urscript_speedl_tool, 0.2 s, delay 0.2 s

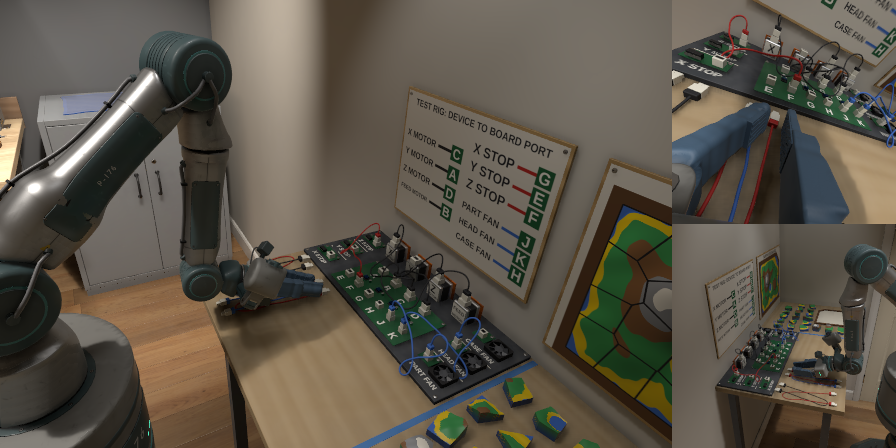R -18 601 780, 88 34 34, 40 -12 -91, 19. Base. Camera 628, 2 49 87, 100 -5 0

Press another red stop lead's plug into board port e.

speedl(in_tool([-0.012, -0.001, 0.012, 0.00, 0.00, 0.00]), a=5)
rq_move(203)
set_base([0.000, 0.000, 0.00])
